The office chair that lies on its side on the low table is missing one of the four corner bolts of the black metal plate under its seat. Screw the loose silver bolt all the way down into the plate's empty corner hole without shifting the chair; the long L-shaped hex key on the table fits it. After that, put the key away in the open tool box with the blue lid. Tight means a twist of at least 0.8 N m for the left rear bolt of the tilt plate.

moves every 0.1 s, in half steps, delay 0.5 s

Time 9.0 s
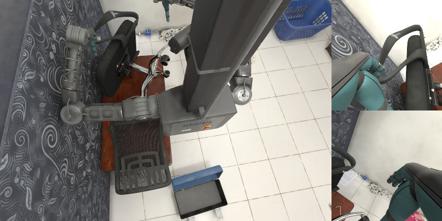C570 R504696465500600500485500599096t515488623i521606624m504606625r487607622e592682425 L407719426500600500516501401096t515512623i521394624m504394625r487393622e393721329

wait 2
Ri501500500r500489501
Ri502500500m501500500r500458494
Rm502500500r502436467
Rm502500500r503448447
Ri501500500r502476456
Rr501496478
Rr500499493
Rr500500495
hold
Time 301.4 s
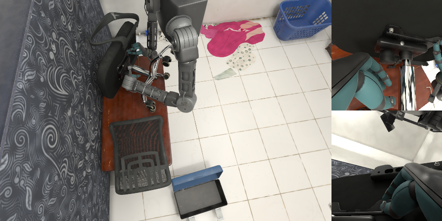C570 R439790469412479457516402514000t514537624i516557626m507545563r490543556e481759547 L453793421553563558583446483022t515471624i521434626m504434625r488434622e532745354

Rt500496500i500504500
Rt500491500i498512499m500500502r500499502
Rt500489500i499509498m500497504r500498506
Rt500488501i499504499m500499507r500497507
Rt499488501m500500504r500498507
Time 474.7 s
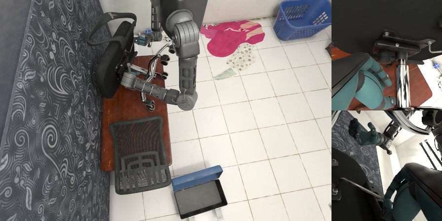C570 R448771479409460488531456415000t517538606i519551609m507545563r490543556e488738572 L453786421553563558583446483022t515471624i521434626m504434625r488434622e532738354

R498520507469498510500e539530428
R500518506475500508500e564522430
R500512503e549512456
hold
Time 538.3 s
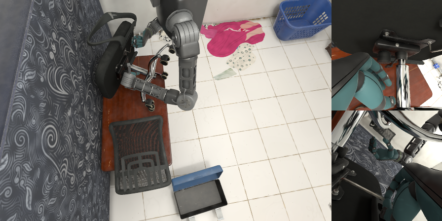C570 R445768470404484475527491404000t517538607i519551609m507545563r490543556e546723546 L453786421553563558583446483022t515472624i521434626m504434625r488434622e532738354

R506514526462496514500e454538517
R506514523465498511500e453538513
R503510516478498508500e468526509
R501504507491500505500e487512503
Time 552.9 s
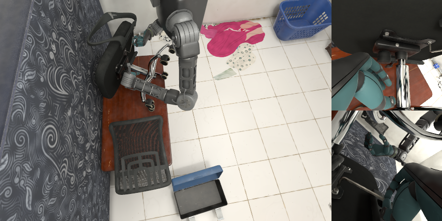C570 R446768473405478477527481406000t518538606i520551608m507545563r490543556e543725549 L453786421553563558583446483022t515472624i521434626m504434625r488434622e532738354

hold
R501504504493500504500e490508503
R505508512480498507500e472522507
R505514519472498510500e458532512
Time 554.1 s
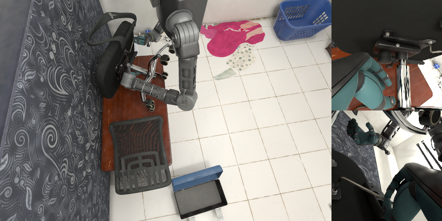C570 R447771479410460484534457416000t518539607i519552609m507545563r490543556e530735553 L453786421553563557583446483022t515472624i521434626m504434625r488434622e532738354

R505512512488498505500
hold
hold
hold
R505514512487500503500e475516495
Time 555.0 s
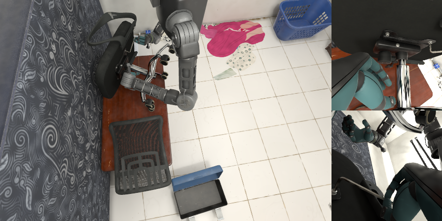C570 R448772480411457486536452420000t518539607i519552609m507545563r490543556e527738551 L453786421553563557583446483022t515472624i521434626m504434625r488434622e532738354

hold
R503518510488498502500
R506526513477498506500e464528476
R505522512482498507500e466524481
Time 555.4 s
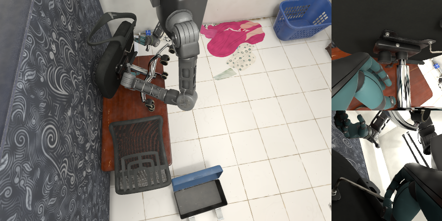C570 R448774482413451491539444427000t517539606i519553609m507545563r490543556e521742550 L453786421553563557583446483022t515472624i521434626m504434625r488434622e532738354

Re482510494
hold
hold
R504516507496500501500
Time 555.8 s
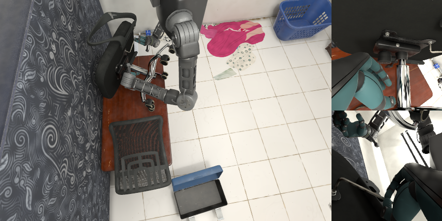C570 R448774483413450492540442429000t517539607i519553609m507545563r490543556e519743549 L453786421553563558583446483022t515472624i521434626m504434625r488434622e532738354

R505518509491498502500e478512490
R504516507493498501500e479510494
hold
hold
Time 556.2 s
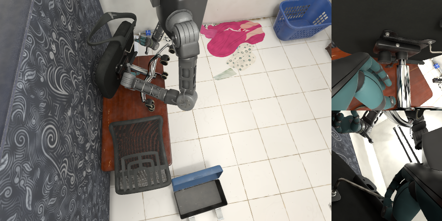C570 R448776484415447496542437435000t517540607i519553609m507545563r490543556e515746547 L453786421553563557583446483022t515472624i521434626m504434625r488434622e532738354

R504512505
hold
R504506502510502497500
R504500499518502493500
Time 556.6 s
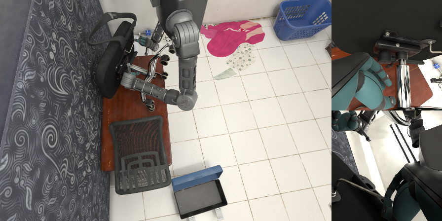C570 R448777484416445498544435438000t517540607i519554609m507545563r490543556e512747545 L453786421553563557583446483022t515472624i521434626m504434625r488434622e532738354

R504498499519502492500
R503496497518500493500
R503498497
hold
R504502499503500500500
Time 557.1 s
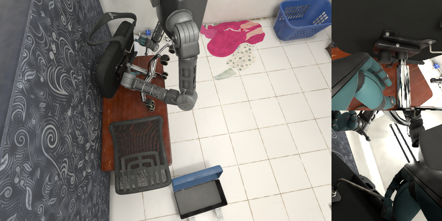C570 R448776484416446498543435437000t517540607i519554609m507545563r490543556e513747546 L453786421553563558583446483022t515472624i521434626m504434625r488434622e532738354

hold
hold
R504500499502500499500
R507498496503502497500
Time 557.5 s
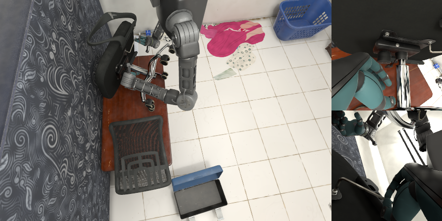C570 R448775483414450493540441430000t518539607i519553609m507545563r490543556e516744551 L453786421553563558583446483022t515472624i521434626m504434625r488434622e532738354

R510498494506502498500
R512498493507500496500
R514496491510500497500t502517488i503484488
R515494490512500495500
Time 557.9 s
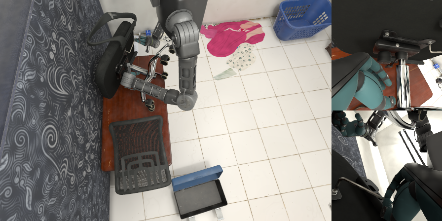C570 R448775483414450493540441430000t518539607i519552609m507545563r490543556e516744551 L453786421553563558583446483022t515472624i521434626m504434625r488434622e532738354

R522494489
R525498492
R517502496
hold
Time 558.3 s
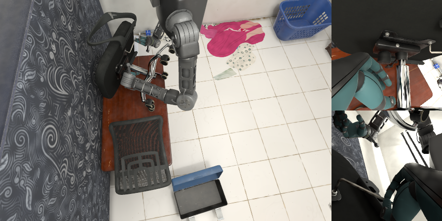C570 R449775482413451492538443427000t518538607i519551608m507545563r490543556e518743551 L453786421553563558583446483022t515472624i521434626m504434625r488434622e532738354

hold
hold
hold
hold
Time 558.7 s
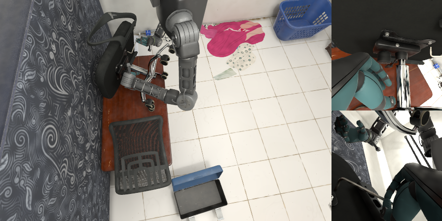C570 R452774480412453490537446424000t518538607i519551608m507545563r490543556e521741553 L453786421553563558582446483022t515472624i521434626m504434625r488434622e532738354

R499500498
hold
hold
hold
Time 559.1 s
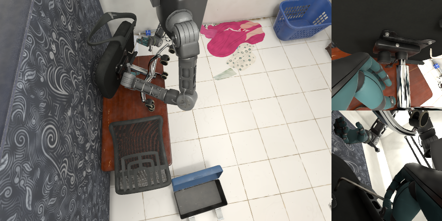C570 R453774480412454490537446424000t518538607i519551608m507545563r490543556e521741553 L453786421553563558583446483022t515472624i521434626m504434625r488434622e532738354

R509506524506496495500 L492476496502500506500
R520514549511494488500 L481448493503498513500
R533524574519490482500 L471422488505498519500
R541530580522486476500 L468408487506498523500
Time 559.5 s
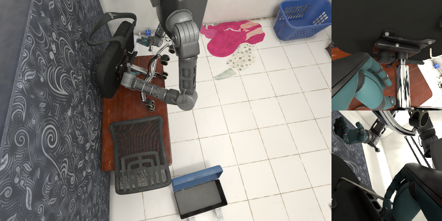C570 R453774480412454490537446424000t518538607i519551608m507545563r490543556e521741552 L453786421553563558583446483022t515472624i521434626m504434625r488434622e532738354

R547538575526486475500 L465398483508498525500
R550542563526488475500 L465396483508496525500
R552552553528490474500t502518487i503485490 L465396480506496526500
R556558545529492476500 L466396481506496526500
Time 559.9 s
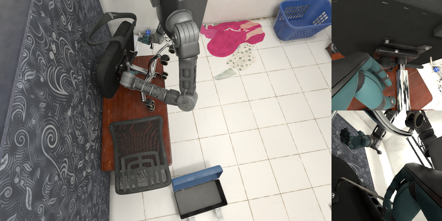C570 R456777488409461483536449422000t518538607i519551608m507545563r490543556e523735560 L450777420547565559587453483022t515472624i521434626m504434625r488434622e533736352

R558566538532494476500e505470525 L466398481507498528500
R561572532533496477500 L469398482507496528500
R563578528532496479500 L471396480507496528500e489494493
R566580523532498479500 L473396481507496528500e488496495
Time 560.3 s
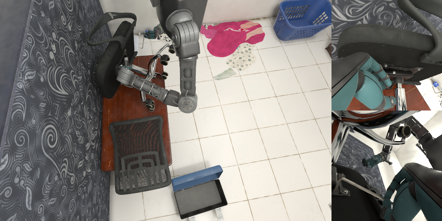C570 R465785500407479471536457417000t517538607i519551608m507545563r490543556e525726570 L443759417535569563593468483022t515472624i521434626m504434625r488434622e532733349

R567580517533498480500 L475396479507496528500e485496494
R568580513533498480500 L475396479506496529500e484494493
R570582512531498481500 L479396478506496529500e483496496
R570580509531500481500 L479396478509494529500
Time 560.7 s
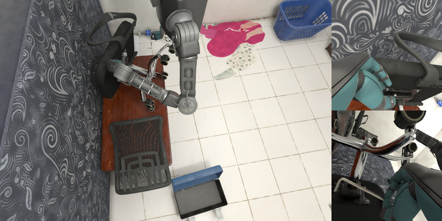C570 R477800507406502465533470410000t517538607i519551608m507545563r490543556e526720575 L436738414520572567598487484022t515472624i521434626m504434625r488434622e531730346

R572580505533500483500 L482396479509494529500
R572578502533498483500 L484396477509494529500
R572576499531498481500 L488396476509494532500
R574576498531498481500 L489396478510494531500
